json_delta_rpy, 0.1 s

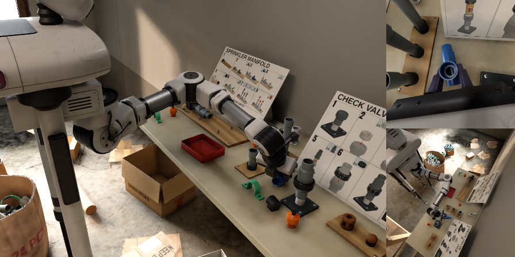R 744 -239 31, 54 19 -82, 32 -95 -1, 33. Base. Camera 38 -832 664, 47 75 -47, 85 -52 1

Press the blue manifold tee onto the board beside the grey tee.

{"arm": {"position": {"x": 0.0, "y": 0.0, "z": 15.0}, "grip": 0.00}}
